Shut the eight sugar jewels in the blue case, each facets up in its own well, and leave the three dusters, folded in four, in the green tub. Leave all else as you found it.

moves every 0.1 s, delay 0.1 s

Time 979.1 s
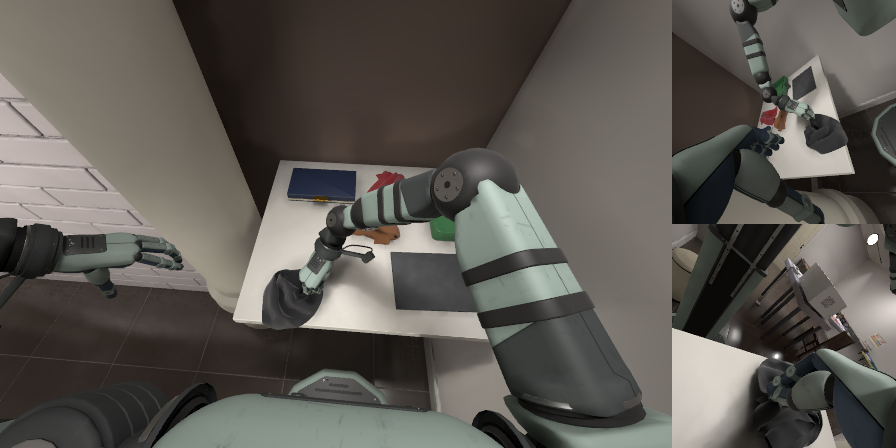C554 R489656313498600497432496426000t512536605i521538604m506542606r491536547e540557304 L422599293500600500414500448080t513510603i518411604m503410605r489410602e374574231 E505554

R514498508500506500500
R515498509500507500500m498485490
R515498509500507500500
R515498510500507500500
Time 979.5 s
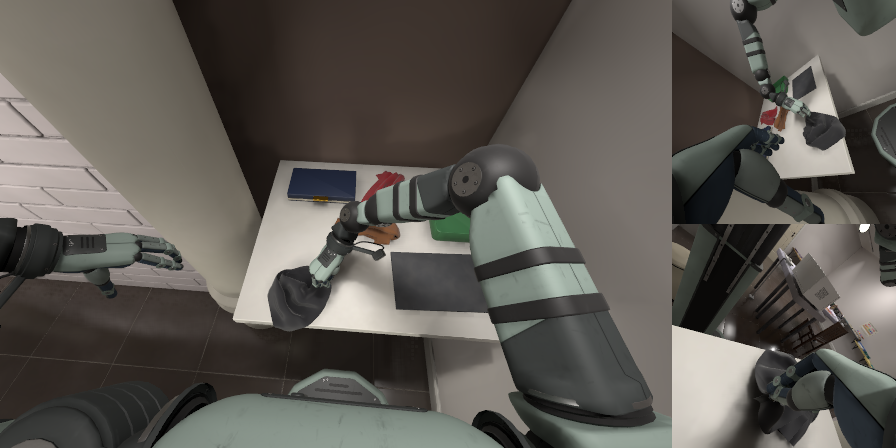C554 R494655317497600497426496433000t512537604i521538604m505542606r491536547e546556304 L422599293500600500414500449080t513510603i518411604m503410605r489410602e374574231 E505554

R515498509500507500500
R515498509500507500500
R515498510500507500500
R515498509500507500500
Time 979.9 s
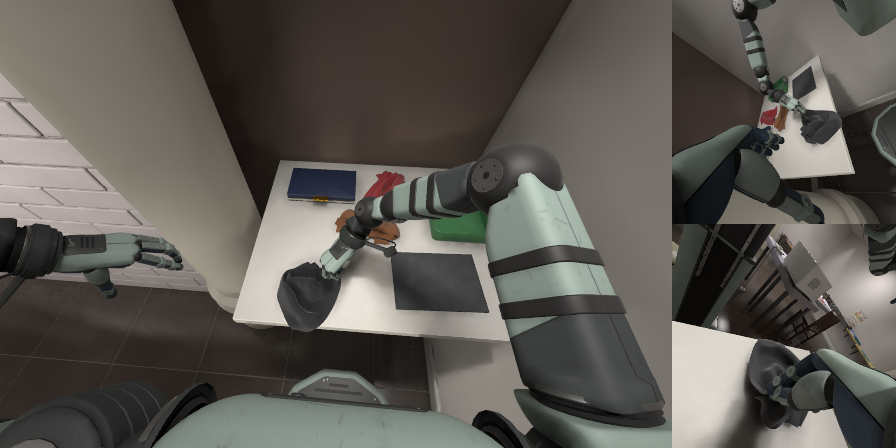C554 R500655321497600497419496442000t512537604i521538604m505541605r491536547e552556305 L422599293500600500414500449080t513510603i518411604m503410605r489410602e374574231 E505554

R515498509500507500500
R515498509500506500500
R514498509501506500500
R515498509501507500500
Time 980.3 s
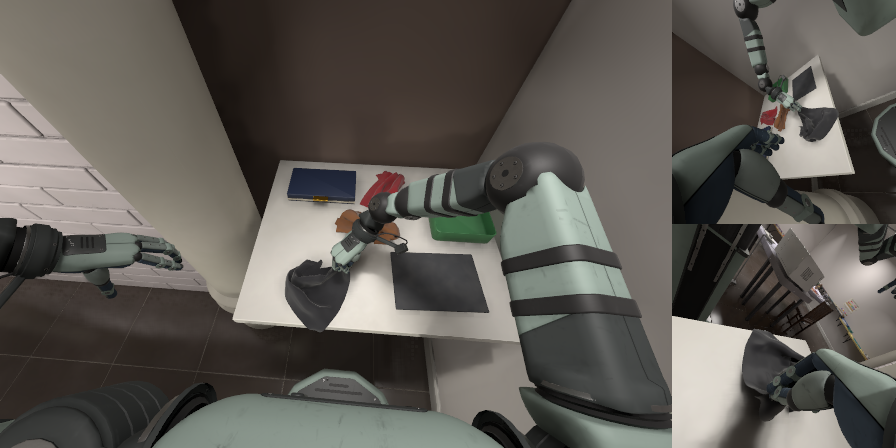C554 R507654326497600497414496450000t512537604i521538604m505541605r491536547e557555304 L422599293500600500414500449080t513510603i518411604m503410605r489410602e374574231 E505554

R515498509500507500500
R515498509500507500500
R514499509500507500500
R513498508500506500500
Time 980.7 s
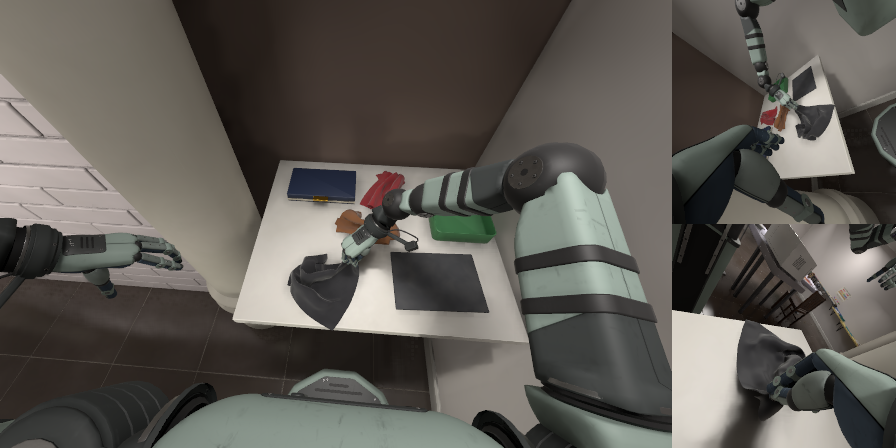C554 R513653330497600498409496459000t512537604i521538604m505541605r491536547e562555304 L422599293500600500414500448080t513510603i518411604m503410605r489410602e374574231 E505554

R511498506500505500500
R508498505500504500500
R505499503500503500500
R503500501
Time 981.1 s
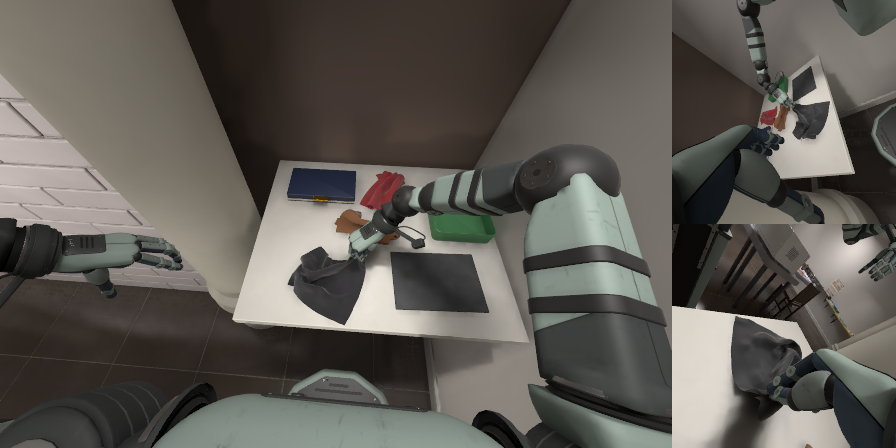C554 R517653333496600498406496466000t512537604i521538604m505541605r491536547e566555303 L422599293500600500414500449080t513510603i518411604m503410605r489410602e373574231 E505554

R502500499
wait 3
Lr500501500
Li501500500m501500500r500517501
Li502500500r501544490
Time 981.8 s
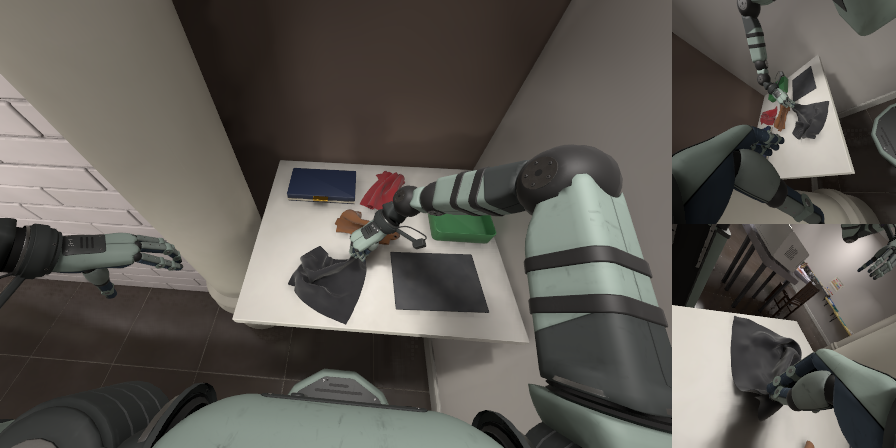C554 R517653333496600498406496466000t512537604i521538604m505541605r491536547e566555303 L422599293500600500414500448080t513510603i518411604m503410605r489410602e374574231 E505554

Lm502500500r502552464
Lr502535457
hold
hold
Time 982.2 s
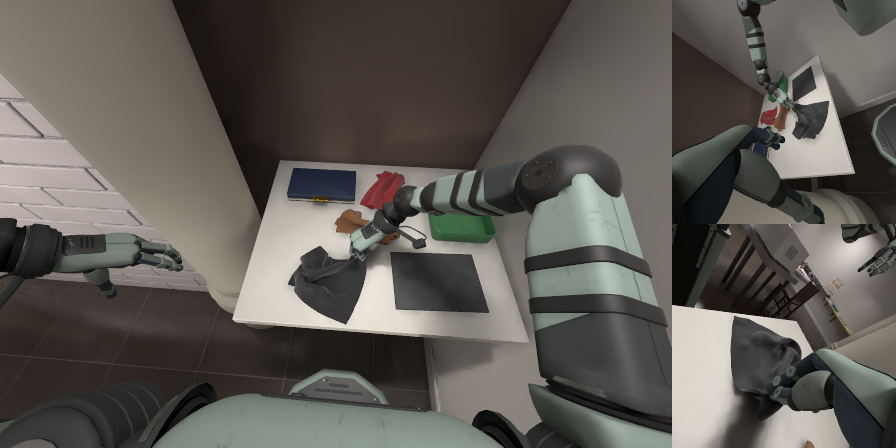C554 R517653333496600498406496466000t512537604i521538604m505541605r491536547e566555303 L422599293500600500414500449080t513510603i520411604m505411605r491466570e374574231 E505554

Lr500500495
L502500499t500498500i500504501m500502500r500499496
L504503501t500495501i500508501m500505500
L507508503500501500500t500492501i500510501m500508500
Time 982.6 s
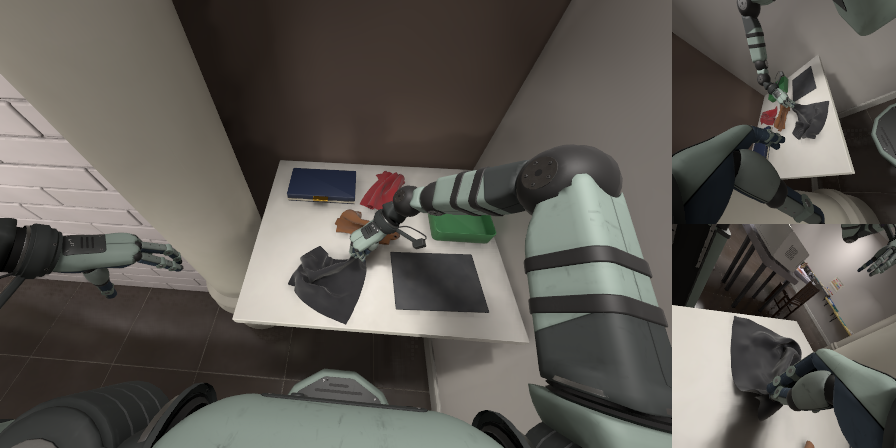C554 R517653333496600498406496466000t512537604i521538604m505541605r491536547e566555303 L422599293500600500414500448080t513510603i520412605m506411605r492467557e374574231 E505554

L511513506t500491501i500510500m500510500e499495501
L514517509500501500500t500490500i500510500m500511500e500493504
L518522511500502500500t500489500i500511500m500511500
L521526513501503500500t500489500i500511500m500511500
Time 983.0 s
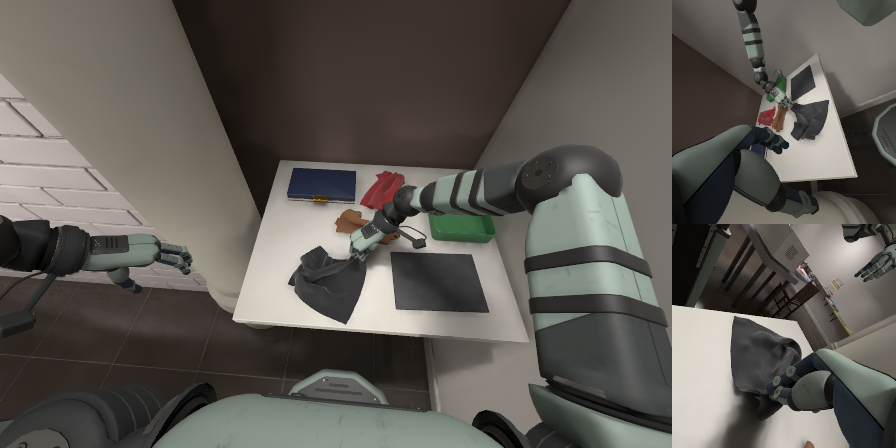C554 R517653333497600498406496466000t512537604i521538604m505541605r491536547e566555303 L426604296500600499414500450062t513499605i520426605m505423605r492466556e373572232 E505554

L521527514501502500500t500489500i500504500m500511500
L521527515501502500500t500496500i500504500m500505500
L521527515500502500500t500497500m500504500
L521527514500502500500t500499500m500501500
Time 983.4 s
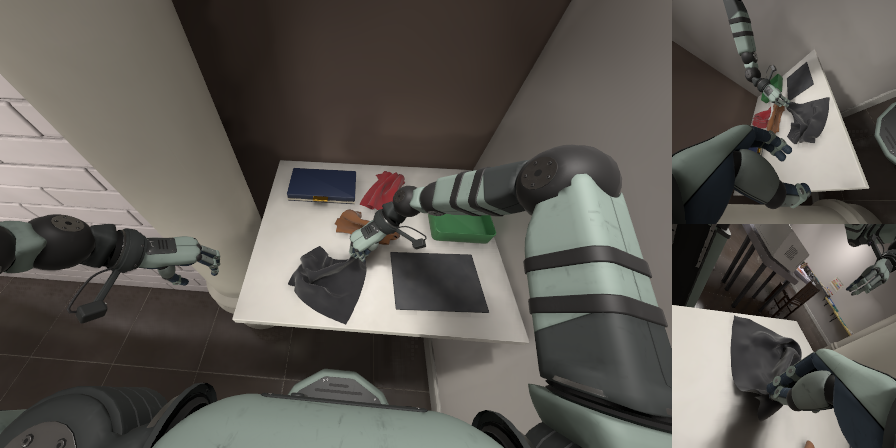C554 R517653333497600498406496466000t512537604i521538604m505541605r491536547e566556303 L435617303500600500412500453040t513487605i520435606m505435605r492466556e373572241 E505554

L522528514501502500500t500490499i500505499m500506499r500500498
L522527513501502500500t500498500i501500500m500501500r500501500
L524524511i500499500
L526522508501499500500r500500501
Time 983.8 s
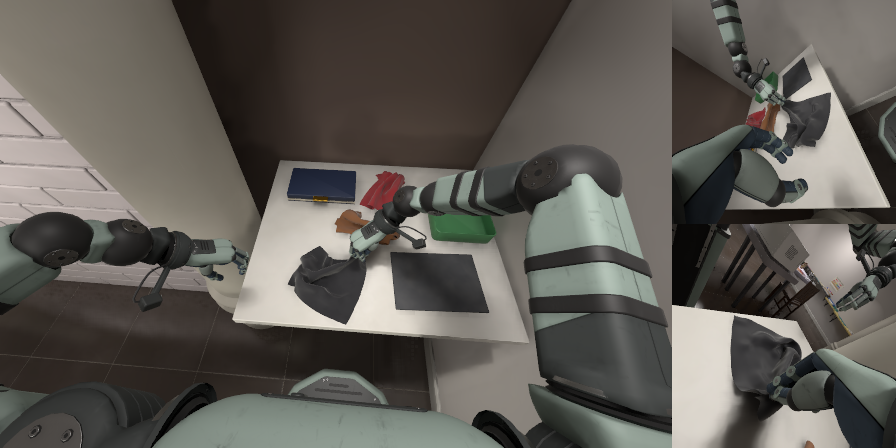C554 R517653333497600498406496466000t512537604i521538604m505541605r491536547e566555303 L444629309500600500410500456030t513482604i520439605m505439605r492466555e374573254 E505554

L529519504501496500500t500501500m500499500
L532516500500494500500
L535513496500493500500
L536512494500491500500
